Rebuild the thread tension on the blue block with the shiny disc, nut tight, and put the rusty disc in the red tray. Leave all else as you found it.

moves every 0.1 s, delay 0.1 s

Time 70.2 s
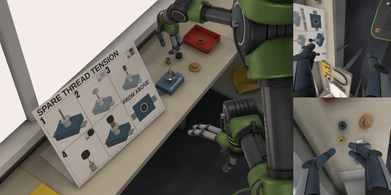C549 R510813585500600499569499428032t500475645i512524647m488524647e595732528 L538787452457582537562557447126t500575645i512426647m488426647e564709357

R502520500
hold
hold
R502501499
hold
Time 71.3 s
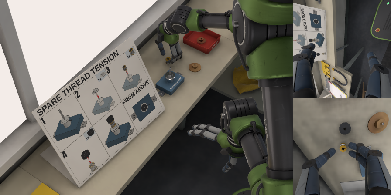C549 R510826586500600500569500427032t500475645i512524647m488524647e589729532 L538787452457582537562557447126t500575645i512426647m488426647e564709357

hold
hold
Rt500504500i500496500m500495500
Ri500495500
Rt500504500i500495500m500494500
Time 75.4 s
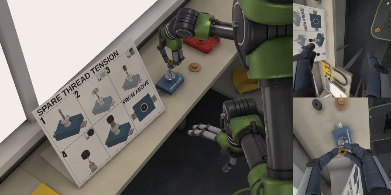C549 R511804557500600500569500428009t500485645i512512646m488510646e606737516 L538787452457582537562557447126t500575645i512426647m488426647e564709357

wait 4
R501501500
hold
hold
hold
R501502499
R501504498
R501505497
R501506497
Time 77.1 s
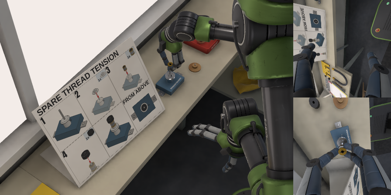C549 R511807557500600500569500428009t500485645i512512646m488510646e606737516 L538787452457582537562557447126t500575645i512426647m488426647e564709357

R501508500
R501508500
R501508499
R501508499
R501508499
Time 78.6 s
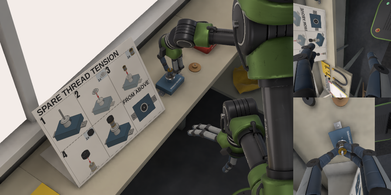C549 R511814557500600500569500428009t500485645i512512646m488510646e605737517 L538787452457582537562557447126t500575645i512426647m488426647e564709357

Rt500499500i500501500m500501500
Rt500498500i500502500m500502500
Rt500497500i500504500m500504500
Rt500496500i500505500m500505500
Rt500495500i500506500m500509500
Rt500498500m500507500
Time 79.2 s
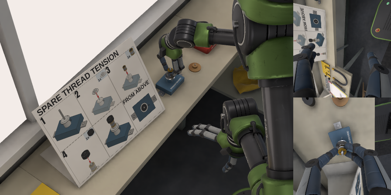C549 R511815557500600500569500428016t500481645i512516646m488513647e605737517 L538787452457582537562557447126t500575645i512426647m488426647e564709357

hold
hold
R501499499t500495500i500505500m500505500
R501494499t500493500i500507500m500507500
R501487499
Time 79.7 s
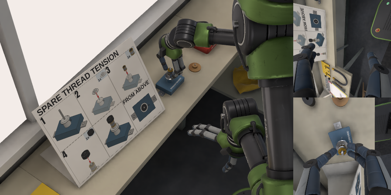C549 R511814557500600500569500428028t500477645i512522646m488522647e605737517 L538787452457582537562557447126t500575645i512426647m488426647e564709357

R501479500
R501473500
R501471500
R501472500
R503476505
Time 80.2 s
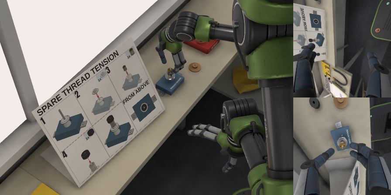C549 R511806557500600500569500428038t500472645i512527646m488527647e606737516 L538787452457582537562557447126t500575645i512426647m488426647e564709357

R505481513
R510489530
R514498546
R517505560
R520510567
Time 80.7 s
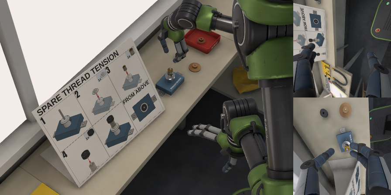C549 R514800566500600500569500428038t500472645i512527646m488527647e607737517 L538787452457582537562557447126t500575645i512426647m488426647e564709357

R520518568
R519527564
R515541549
R511551533
R507550517
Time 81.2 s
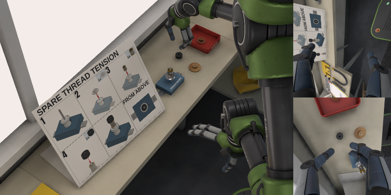C549 R520810590500600499569500428038t500472645i512527646m488527647e603735526 L538787452457582537562557447126t500575645i512426647m488426647e564709357

R505541507
R503525501
R502513499
hold
hold
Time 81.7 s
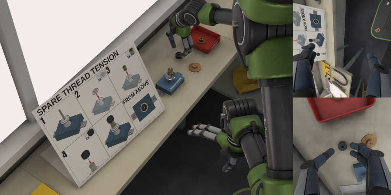C549 R521823593500600500569500428038t500472645i512527646m488527647e598733531 L538787452457582537562557447126t500575645i512426647m488426647e564709357

hold
hold
R501507499
R501514499
R501517499
R500516499
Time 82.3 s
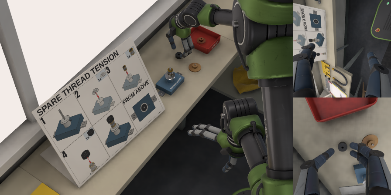C549 R521825593500600500569500428038t500472645i512527646m488527647e598732531 L538787452457582537562557447126t500575645i512426647m488426647e564709357

R501510499500500500500
hold
hold
Rt500503500i500496500m500495500
Rt500504500
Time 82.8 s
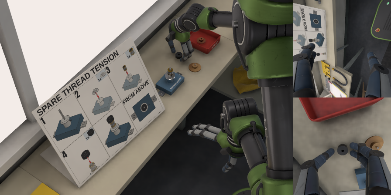C549 R521829592500600500569500428038t500472645i512527646m488527647e595731533 L538787452457582537562557447126t500575645i512426647m488426647e564709357

R501500500i500496500m500495500
Rt500504501i500496501m500495500
Rt500504500i500496500m500495500
Rt500504500i500495500m500495500
Rt500505500i500494500m500495500
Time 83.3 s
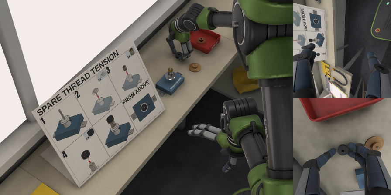C549 R521829593500600500569500428026t500477646i512521647m488520647e595731533 L538787452457582537562557447126t500575645i512426647m488426647e564709357

Rt500505500i500495500m500495500
Rt500499500i500495500m500494500
Rt500503499i500497499m500497499
Rt500508496i500494497m500494497
Rt500514494i500492496m500492496
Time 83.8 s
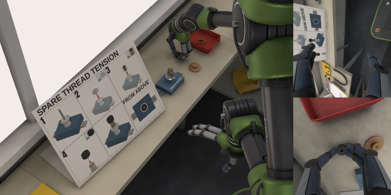C549 R521829593500600500569500428020t500479646i512517647m488515647e595731533 L538787452457582537562557447126t500575645i512426647m488426647e564709357

Rt500514495
Rt500512496i500492497m500491496
Ri500491497
Rm500490496
hold
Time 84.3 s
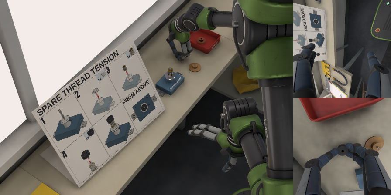C549 R521829593500600500569500428017t500482644i512517646m488516646e595731533 L538787452457582537562557447126t500575645i512426647m488426647e564709357

hold
R502490499
R501480499
R501465499
R501454498
R500444492
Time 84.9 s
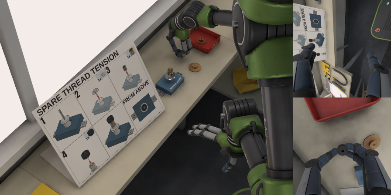C549 R521824593500600500569500428017t500482644i512517646m488516646e597732531 L538787452457582537562557447126t500575645i512426647m488426647e564709357

R498442484
R493451468
R489464453
R486480440
R484490434
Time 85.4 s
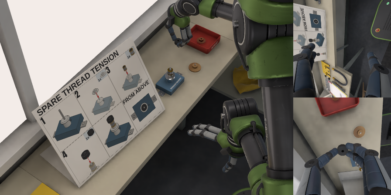C549 R519805585500600500569500428017t500482644i512517646m488516646e604736524 L538787452457582537562557447126t500575645i512426647m488426647e564709357

R484497434
R486500438
R489504452
R493507466
R496507481
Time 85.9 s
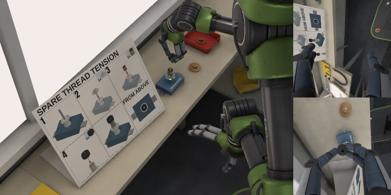C549 R513803562500600500569500428017t500482644i512517646m488516646e607737517 L538787452457582537562557447126t500575645i512426647m488426647e564709357

R499505490
hold
hold
hold
hold
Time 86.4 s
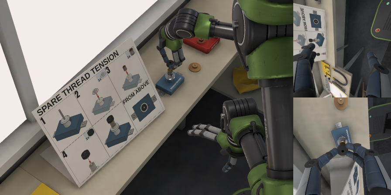C549 R511804557500600500569500428017t500482644i512517646m488516646e606737516 L538787452457582537562557447126t500575645i512426647m488426647e564709357

R501501500
R502503500
R502505500
R502506499t500510497i500490497
R502506499
R501506499
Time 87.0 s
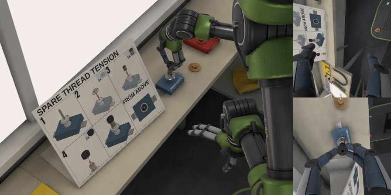C549 R512806557500600500569500428017t500482644i512516646m488516646e606737516 L538787452457582537562557447126t500575645i512426647m488426647e564709357

R501505499
R501506500
R501506500
R501506500
hold
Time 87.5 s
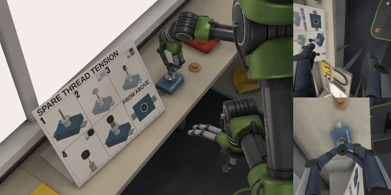C549 R512808557500600500569500428017t500482645i512516646m488515646e606737516 L538787452457582537562557447126t500575645i512426647m488426647e564709357

hold
hold
R501501500500511500500
R501501500500524500500
R502501500500543500500
R502501500500557500500
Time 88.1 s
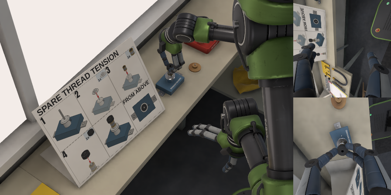C549 R512809557500600500563500422017t500482645i512516646m488515646e605737516 L538787452457582537562557447126t500575645i512426647m488426647e564709357

R502501500501568500500
R502501501501572500500
R502501500502574499500
R503501500501575499500
R503501500501575499500
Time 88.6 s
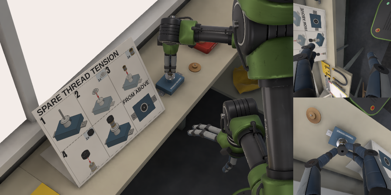C549 R512809557499600499485499401017t500481645i512516646m488515646e593733518 L538787452457582537562557447126t500575645i512426647m488426647e564709357

R503501500501575499500
R503501500500575498500
R503500499500575498500
R503500499500575498500
R503500499500575499500
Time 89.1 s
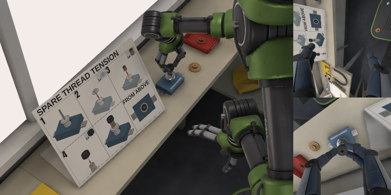C549 R512809557499600500410499457017t500481645i512516646m488515646e576723525 L538787452457582537562557447126t500575645i512426647m488426647e564709357

R503500499499575499500
R503500498499576500500
R503500498499576500500
R503500498499576500500
R502501498499575500500
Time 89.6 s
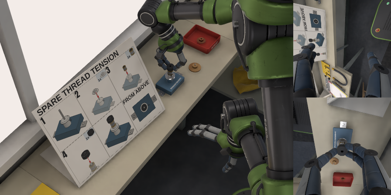C549 R512809557500600501414499552017t500481645i512515646m488515646e571718533 L538787452457582537562557447126t500575645i512426647m488426647e564709357

R502501498499575501500
R501501499499576501500
R501501499499576501500i500492497m500492498
R500501499499576501500
R500501499499576502500
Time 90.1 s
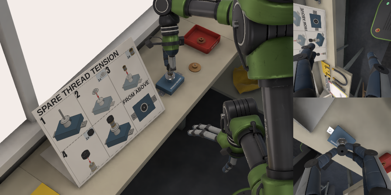C549 R512809557501600502496498600017t500481645i512515646m488515646e584726533 L538787452457582537562557447126t500575645i512426647m488426647e564709357

R500501499500576502500
R500501499500576502500
R500501500500575502500
R500501500500573502500t500509497i500494498m500494498
R500501500500564503500t500503499i500498499m500498499
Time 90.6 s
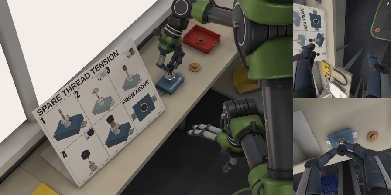C549 R512809557503600501581498558017t500481645i512515646m488515646e600734524 L538787452457582537562557447126t500575645i512426647m488426647e564709357

R500501500501550503500t500499500i500501500m500501500
R500501500501523503500t500498500i500502500m500502500
R500501500501495502500t500497500i500503500m500503500
R500501499500466501500t500496500i500504500m500504500
R501500499500446500500
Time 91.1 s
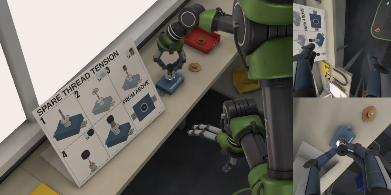C549 R512809557501600500600499507022t500478645i512518646m488517646e606737519 L538787452457582537562557447126t500575645i512426647m488426647e564709357

R500499499500433501500t500499500i500503500m500504500
R501499499499427501500i500503500m500504500
R500499498498425501500
R501499498498424501500t500500501
R501498498498424500500
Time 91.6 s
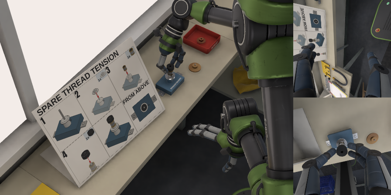C549 R512809557501600501564498577029t500476645i512522646m488523646e597733526 L538787452457582537562557447126t500575645i512426647m488426647e564709357

R502498498498424500500
R502498498499424499500i500501501
R503498498499424499500
R504498498499425499500
R504498498499425498500
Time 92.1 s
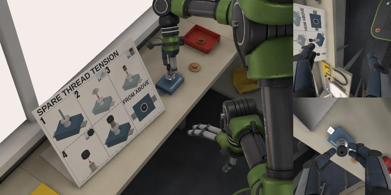C549 R512810557499600501470499595031t500476646i512524647m488523646e580724534 L538787452457582537562557447126t500575645i512426647m488426647e564709357

R504498499499425498500
R504497499500424499500
R504497499500424499500
R504498499500424499500
R503499500501424499500
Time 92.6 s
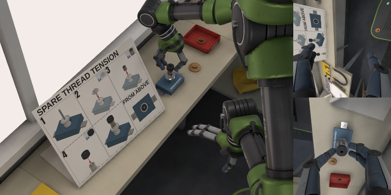C549 R512809557499600500404499527031t500476646i512524647m488523646e571718531 L537787452457582537562557447126t500575645i512426647m488426647e564709357

R503499500501424499500
R503500500501424500500
R502499501501424500500
R502499501501424500500
R502499501501424500500
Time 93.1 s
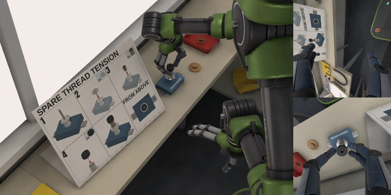C549 R512809557500600499425499434031t500476646i512524647m488523646e579726523 L538787452457582537562557447126t500575645i512426647m488426647e564709357

R502500500501424501500
R502500500501424501500
R501500500501424501500
R501499500501426502500t500505499i500495499m500496500
R500499501501435502500t500506499i500494499
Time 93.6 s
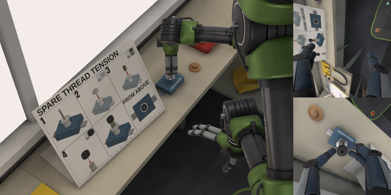C549 R512809557502600498515498401031t500476646i512524647m488523646e597734517 L538787452457582537562557447126t500575645i512426647m488426647e564709357

R500499501501448503500t500506500i500494500m500495500
R499499501501466503500t500500499i500496500m500495500
Rt500499500i500496500m500495500
Ri500495500m500501500
Rt500506499i500497499m500497499
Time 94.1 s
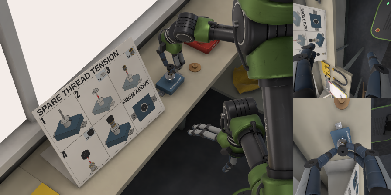C549 R512809557501600500572500431022t500479645i512518647m488518647e606737516 L538787452457582537562557447126t500575645i512426647m488426647e564709357

Rt500511497i500493497m500494497
Rt500514495i500490496m500490497
R501500500500502500500t500508497i500492497m500493498
R502500499500511500500
R502500499500524500500t500506498
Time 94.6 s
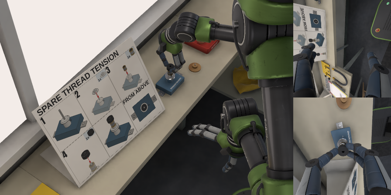C549 R511809557500600500574500432018t500483644i512517647m488518646e606737516 L538787452457582537562557447126t500575645i512426647m488426647e564709357

R502500499500542500500
R502500500500557500500
R502500500500568500500t500509497
R502499500501573500500t500511496i500492497m500493497
R502499500501575499500t500512496m500492497
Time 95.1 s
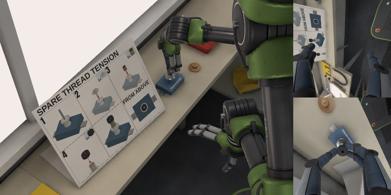C549 R512809557500600499530499405018t500482645i512516646m488517646e600735517 L538787452457582537562557447126t500575645i512426647m488426647e564709357

R502499500501576499500
R502499500501576499500
R502498499501576499500i500491497
R502498499501576498500
R502498499500576498500
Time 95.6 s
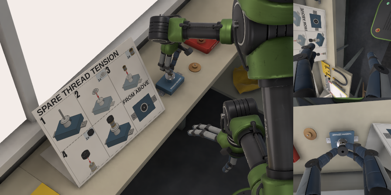C549 R512809557499600499437499423017t500482645i512516646m488517646e583728521 L538787452457582537562557447126t500575645i512426647m488426647e564709357

R502497499500576498500
R502497499500576499500
R502497499500576499500
R502497499499576500500
R502497499499576500500
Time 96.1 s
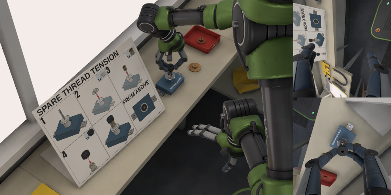C549 R512809557500600501401500511017t500482645i512516646m488516646e571719530 L538787452457582537562557447126t500575645i512426647m488426647e564709357

R502497499499576501500
R501497499499577501500
R501498499499577501500
R501498500499577501500
R501498500499576501500
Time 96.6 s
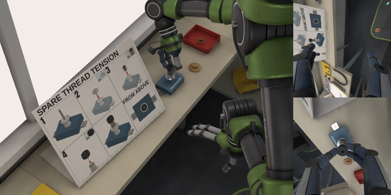C549 R512809556501600502455499589017t500482645i512516646m488516646e578722534 L537787452457582537562557447126t500575645i512426647m488426647e564709357

R501498500499576502500
R501498500499576502500
R501498500499577502500
R501498500500577502500
R501498500500577502500
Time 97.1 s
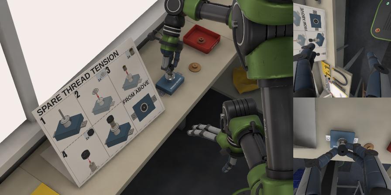C549 R512809557502600501550498586017t500482645i512516646m488516646e594732528 L537787452457582537562557447126t500575645i512426647m488426647e564709357

R501498500501575502500t500509497i500494498m500494498
R501498500500565502500t500503499i500498499m500498499
R501498500501550503500t500499500i500501500m500501500
R500498500501523503500t500498500i500502500m500503500
R501499499501495502500t500497500i500504500m500504500
